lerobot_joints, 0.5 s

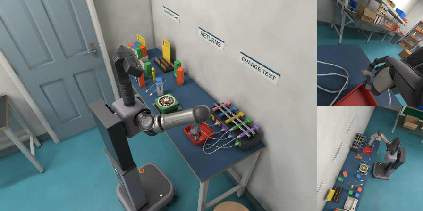R joints 115 41 35 108 109 89 41, 359 -257 87, 8 -31 -95, -96 -27 1, 2, tips 14 28 90, 18 48 92, 6 38 53, -8 36 47. Torso joints 772. Base. Camera -311 -869 1260, 39 61 -69, 79 -60 -9
{"j1.pos": 115.1, "j2.pos": 40.9, "j3.pos": 34.8, "j4.pos": 108.4, "j5.pos": 109.5, "j6.pos": 89.2, "j7.pos": 41.2, "grip.pos": 3, "thumb_x.pos": 13.9, "thumb_y.pos": 28.0, "thumb_z.pos": 90.0, "index_x.pos": 18.4, "index_y.pos": 47.9, "index_z.pos": 91.9, "middle_x.pos": 5.5, "middle_y.pos": 37.9, "middle_z.pos": 53.1, "ring_x.pos": -8.4, "ring_y.pos": 35.9, "ring_z.pos": 47.0, "t1.pos": 772.1, "forward.pos": 0.0, "left.pos": 0.0, "turn_left.pos": 0.0}

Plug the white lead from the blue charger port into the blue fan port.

{"j1.pos": 116.7, "j2.pos": 34.6, "j3.pos": 38.9, "j4.pos": 106.5, "j5.pos": 101.2, "j6.pos": 92.4, "j7.pos": 23.2, "grip.pos": 1, "thumb_x.pos": 17.2, "thumb_y.pos": 38.9, "thumb_z.pos": 85.0, "index_x.pos": 17.6, "index_y.pos": 37.2, "index_z.pos": 85.4, "middle_x.pos": 5.5, "middle_y.pos": 37.4, "middle_z.pos": 53.5, "ring_x.pos": -8.3, "ring_y.pos": 35.9, "ring_z.pos": 46.9, "t1.pos": 771.9, "forward.pos": 0.1, "left.pos": -0.1, "turn_left.pos": 0.0}
